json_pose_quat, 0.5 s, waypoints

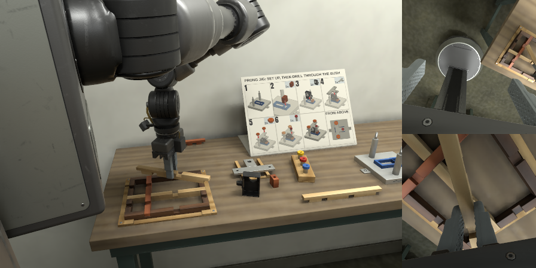R 380 -359 84, 0 0 -100, 74 -67 0, 15. L 458 -5 479, 0 0 -100, 0 -100 0, 110. Base. Camera -330 -188 525, 85 -32 -41, -37 -93 -5
{"right": {"position": [0.380, -0.359, 0.084], "rotation": [0.001, 0.914, 0.407, 0.000], "gripper": 0.015}, "left": {"position": [0.458, -0.005, 0.479], "rotation": [0.000, -1.000, 0.000, 0.000], "gripper": 0.110}, "base": [0.000, 0.000, 0.000]}

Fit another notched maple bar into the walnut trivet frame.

{"right": {"position": [0.341, -0.328, 0.052], "rotation": [-0.002, 0.791, 0.612, -0.001], "gripper": 0.000}, "left": {"position": [0.457, -0.005, 0.480]}}
